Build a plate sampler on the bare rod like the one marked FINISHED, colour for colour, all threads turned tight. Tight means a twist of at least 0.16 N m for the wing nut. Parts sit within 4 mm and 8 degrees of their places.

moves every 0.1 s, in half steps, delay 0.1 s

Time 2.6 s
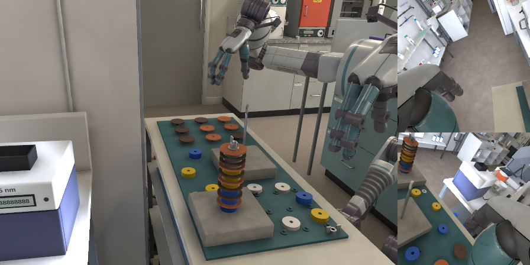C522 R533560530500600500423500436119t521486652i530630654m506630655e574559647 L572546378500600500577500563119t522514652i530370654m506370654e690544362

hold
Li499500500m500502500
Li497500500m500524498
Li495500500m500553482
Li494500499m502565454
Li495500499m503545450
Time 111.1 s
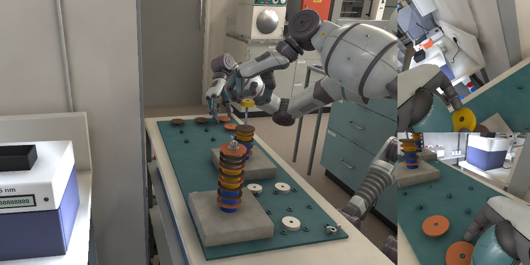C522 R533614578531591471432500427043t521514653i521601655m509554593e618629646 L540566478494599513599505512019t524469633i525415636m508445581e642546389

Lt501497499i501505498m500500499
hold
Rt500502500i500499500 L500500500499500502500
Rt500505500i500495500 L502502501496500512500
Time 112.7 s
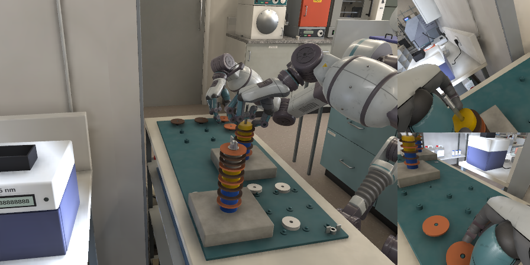C522 R533614578531591471432500427031t522521653i522592655m509554588e618629646 L540583478483598511598515512020t525470633i525415636m508445580e646558385

Lt500503500i499496500
Rm500500497 Lt500506500i499493500m500501504
Lt499504500m500500507
Rm500501498 Li500498499m500500508
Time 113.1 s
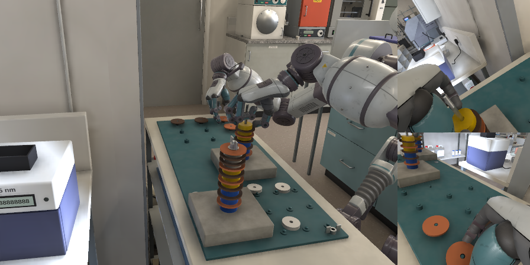C522 R533614578531591471432500427031t521521653i522592655m509554583e618629646 L540583478484598511598515512026t525474633i525410636m508446582e646558385

Lm500500507
Lm500500505
hold
hold
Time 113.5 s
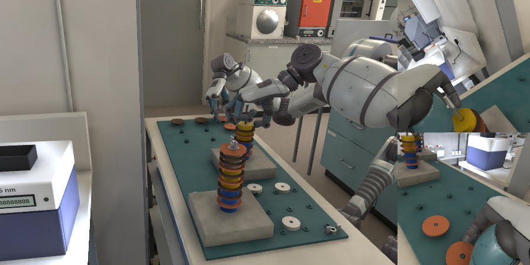C522 R533614578531591471432500427032t521521653i522592655m509555581e618629646 L540583478484598511598515512029t524476633i525408635m508446591e646558385

R500498500 L502498497m500500501
R500488500 L504494481
R500472500 L504488459
R500446490 L509492431e548500463
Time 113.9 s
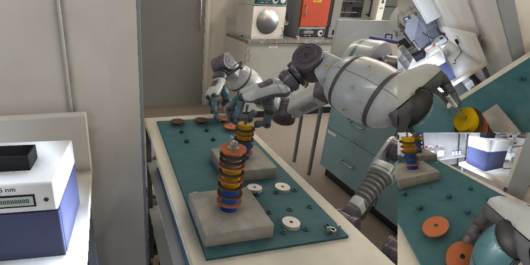C522 R533612578531591471432500427032t521521653i522592655m509555581e618629646 L540582476484598511598515512029t524476633i525408635m508446593e646558385

R499426477 L512500413503502500500i500499500e560506456
R499424446 L512514423508512496500e561520458
R498434418 L509526445513524492500e552534468
R496446402 L507538459517532490500e544542475
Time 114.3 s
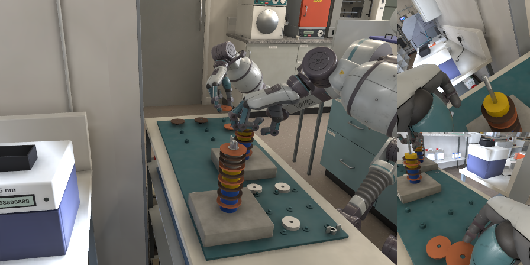C522 R532599571531591471432500427032t521521653i522592655m509555581e610622648 L542583461486598515599513507029t524476633i525408635m508446593e657560377

R493450398 L506544460519534491500e541548480
R496452394 L507546459520532492500
R497450393t501507499i500494499m500500499 L509546460519532491500
R497452396 L508546464520534489500
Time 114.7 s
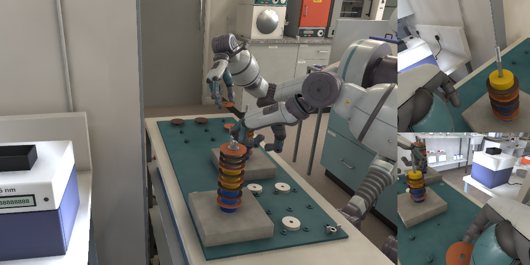C522 R531587547531591472432501427032t521521653i522592655m509555581e593606648 L545593452499595530598507482029t524476633i525407635m508446593e666571372

R497452396 L505542469520532489500
R496452394 L503544471516528491500
R496452394 L506548475512524494500
R496452397 L507556480508514496500e505534506
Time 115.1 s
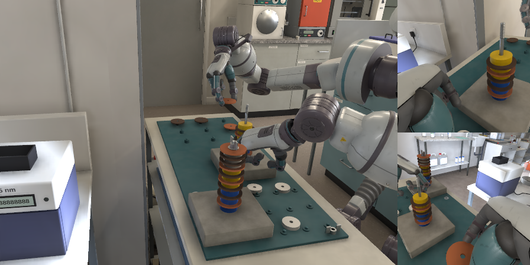C522 R530577526531591473432501427031t521522653i522592655m509555580e579584647 L546602447512591539593504463029t524476633i525407635m508446593e667581374

R497454400 L505558486e508528503
R497456407 L503540492
R497460417 L501518498
R496462419e482344466
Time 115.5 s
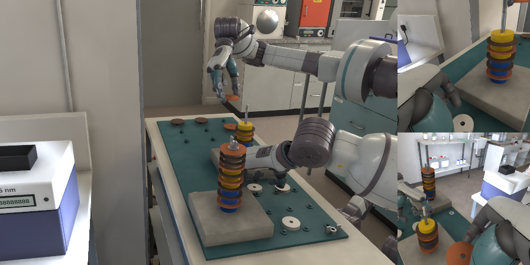C522 R529569509531591473432501427031t521522653i522592655m509555580e573556646 L547610445514590541592504461029t524476633i525407635m508446593e668585374

R497460410e481350447
R503462405
R518474415
R525492437
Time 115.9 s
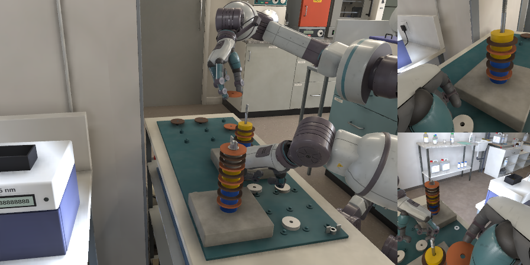C522 R530561489531591472432501427031t521522653i522592655m509555580e568519633 L547610445514590540592503461029t524476633i525407635m508446593e668585374

R516504467
R504510488
R495512497
R495510497
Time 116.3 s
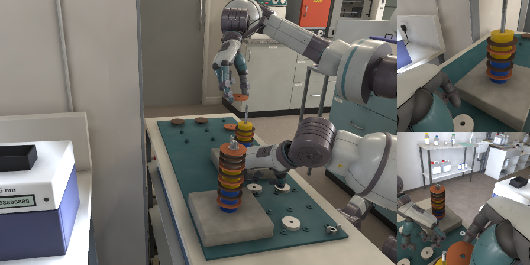C522 R532562485531591472432500427031t521522653i522592655m509555580e568515630 L547610445513591540592504461029t524476633i525407635m508446593e668585374

hold
hold
hold
hold
R513500492 L489524505
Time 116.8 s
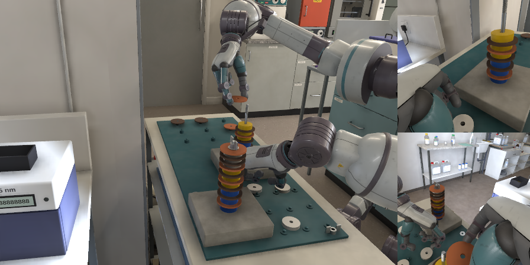C522 R532563484531591471432500427031t521522653i522592655m509555580e567516629 L547610445513591540592504461029t524476633i525407635m508446593e668585374

R525498481 L481544506
R532498476 L485548507
R529498476 L494532501
R523498484
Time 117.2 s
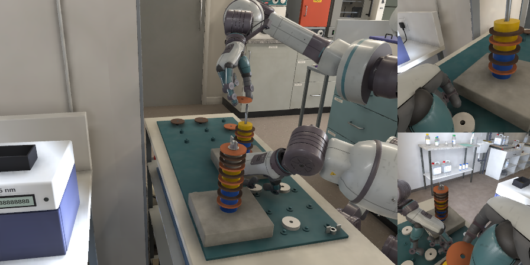C522 R536563481531591471432500427031t522522653i522592655m509555580e567513628 L544616446514590541592503461029t524476633i525407635m508446593e666588376

R513498492 L500504500
R502502497
R498508496501500498500 Lt500501500
R497510493
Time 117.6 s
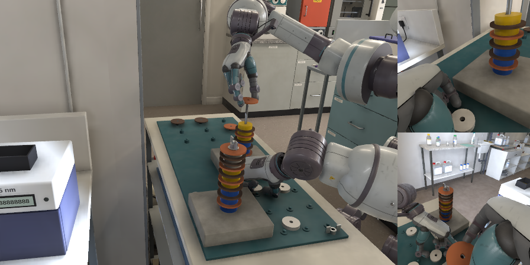C522 R539563479531591471432500427031t521522653i522592655m509555580e567510626 L544618446514591540592503461029t524476633i525407635m508446593e666589377

R499510494
R500508497
R498506499 Lt499501501
R498504499
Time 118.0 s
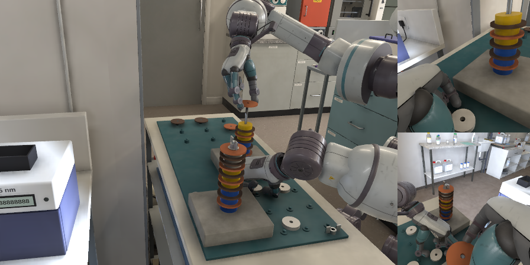C522 R539565478531591472432501427031t522522653i522592655m509555580e567510625 L544618446514591540592503461029t525476633i525407635m508446593e666589377

hold
hold
hold
R500504500 Lt499497500i500503500
R500510500 Lt500495500i501505500
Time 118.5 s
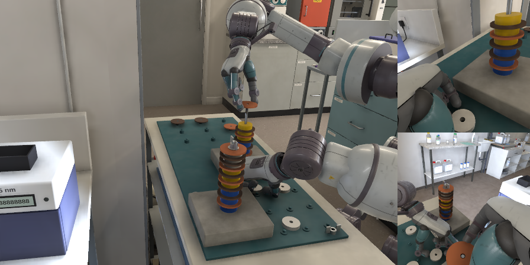C522 R539565478531591472432501427031t521522653i522592655m509555580e567510625 L544618446514591540592503461029t524476633i525408635m508446593e666589377

R500530500
R500550500 Lt500495500i501505500
R499560502 Li500504500
R498552499 Lt499497500i500504500
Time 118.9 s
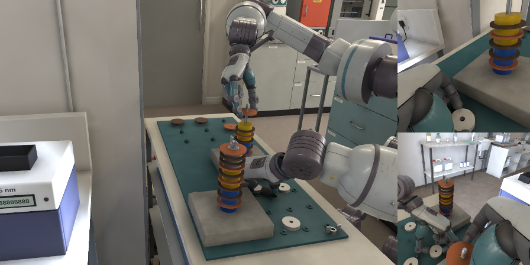C522 R539572478531591472432501427031t521522653i522592655m509555580e566511625 L544618446514591540592503461022t525472633i526414635m508446593e666589377

R498538499 Lt500501500i499500500
R500526500t501505500i501495500 Lt500499499i500501499m500500498
Rt500502500i500498500 Lt500498499i501502499m500501496
R500504500t500499500i500501500 Lt499497499i500503499
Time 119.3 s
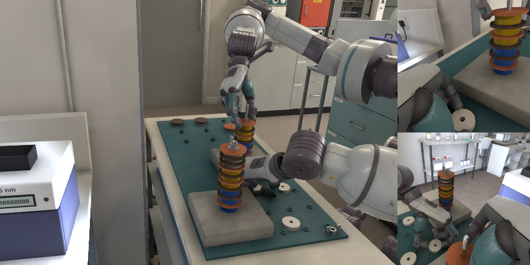C522 R539580478531591472432501427032t522521653i522593655m509555580e564513624 L544618446514591540592503461021t525472633i525415635m508446592e666589377

Lt499497500m500500496
Rt500499500i500501500 Lt499498500i500503500m500500496
Rt500499500 Lm500500496
Rt500497500i500503500 Li501504499m500500496
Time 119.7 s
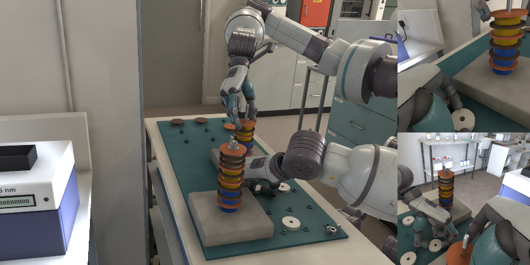C522 R539580478531591472432501427034t521520653i521594655m509555580e564513624 L544618446513591540592503461020t525470633i525415635m508446586e666589377

Rt500494500i500507500m500499504 Lm500500497
Rm500500507 Lm500499497
Rt500497500m500499508
Rm500500507
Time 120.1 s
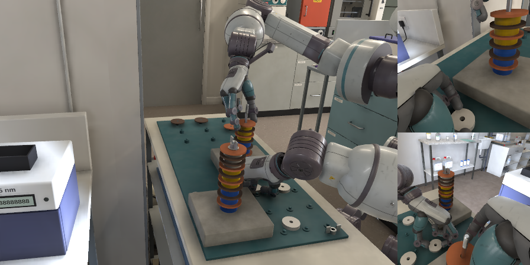C522 R539580478531591472432501427042t521515653i521601655m509554586e564513624 L544618446513591540592503461020t525470633i526415635m508446582e666589377

Rm500500505
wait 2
Rm500500501
hold
R496500502
R486494512 L500496500
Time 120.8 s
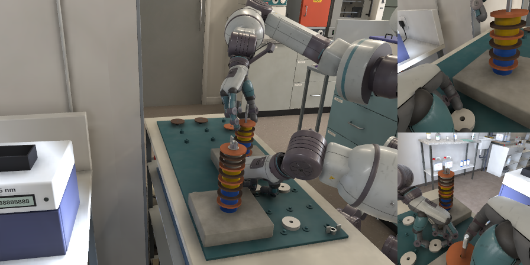C522 R539580478531591472432501427043t521514653i521601655m509554593e564513624 L544618446513591540592503461020t525470633i526415635m508445581e666589377

R472488527 L500490500
R453486546 L499480502i500503499
R443492565 L499472502t500500499i500501500m500500501e496480495
R449504584 L499452504m500500502e493470495
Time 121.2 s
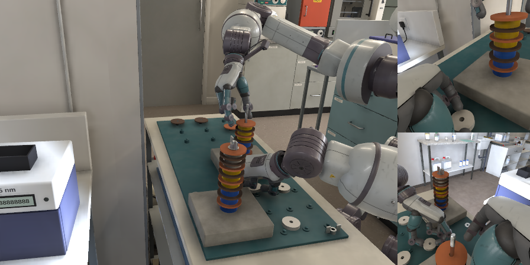C522 R533578483531591472432501427043t521514653i521601655m509554593e565518628 L544616446513591540592504461019t524470633i526416635m508445581e666589377

R461514597 L499436504t500499500i500503500m500500503e492464494
R472518600 L499428512500494500500e492462494
R478522597 L500434517500486500500e499462492
R478524597 L500426524500478500500m500500501e500456490
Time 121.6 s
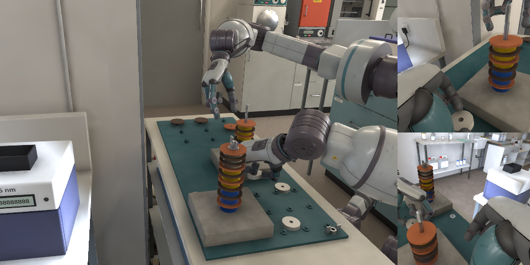C522 R524580504531591471431500427043t521514653i521601655m509554593e572550645 L544603448512591541593503464019t525470633i525416636m508445584e665580375

R479526600e538672526 L498418530500472500500e501446488
R478526604e542650517 L498408538500468500500t500498499
R479524607502500501500e547620513 L499402540500466500500t500497499i501504498m500500499
R479524607e546604508 L500400542500466500500i501505498
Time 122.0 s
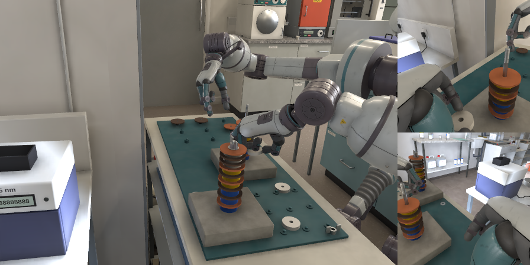C522 R521585521531590471431500427043t521514653i521601655m509554593e578576648 L543589453505591542598503481019t525470633i525416636m508445585e665571373

R477526606 L500402542500466500500m500500498
R477526603 L499412540500470500500m500500498
R477526603 L497428539500472500500m500500498
R478524604 L495452543500482500500m500499498
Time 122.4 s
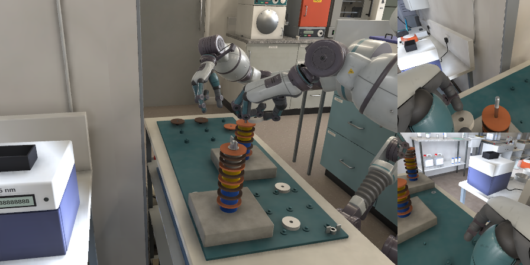C522 R517590543531590470431499427043t521514653i521601655m509554593e587596649 L543569462495591542600503504018t525469634i526416636m508445583e661557374

R477524606 L492476550
R477528603 L489498536500498500500
R478536597 L490508518t499498499i500504498
R484546572 L493510500m500501502
